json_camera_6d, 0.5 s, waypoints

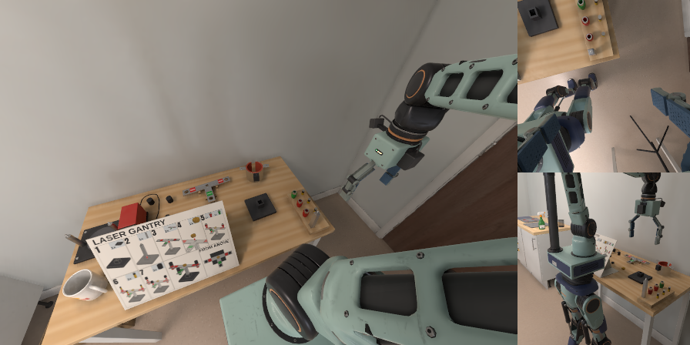R 304 49 494, 0 70 72, 92 -27 27, 137. Base. Camera 784, 0 -70 -71
{"arm": {"position": [0.304, 0.049, 0.494], "rotation": [-0.380, -0.663, 0.645, 0.925, -0.272, 0.266], "gripper": 0.137}, "base": [0.000, 0.000, 0.000]}

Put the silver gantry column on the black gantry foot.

{"arm": {"position": [0.254, 0.111, 0.676], "rotation": [-0.342, -0.748, 0.569, 0.938, -0.241, 0.247], "gripper": 0.068}, "base": [0.000, 0.000, 0.000]}
